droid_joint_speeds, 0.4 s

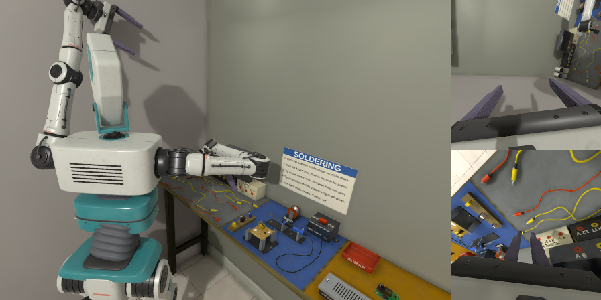R joints 64 77 -68 127 -120 110 -52, 360 -456 915, 6 -50 -87, 99 11 0, 24. L joints 158 -10 101 13 120 101 -93, 451 42 1617, 62 -64 -45, -51 10 -85, 128. Torso joints 348. Base. Camera -722 -426 1516, 94 2 -34, 4 -100 4

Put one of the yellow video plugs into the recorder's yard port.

[-0.10, -0.39, -0.01, -0.69, 0.06, 0.15, 0.66, 0.81, 0.01, -0.02, 0.00, 0.04, 0.00, 0.01, -0.02, 0.00, 0.000, 0.000, 0.000, 0.000]
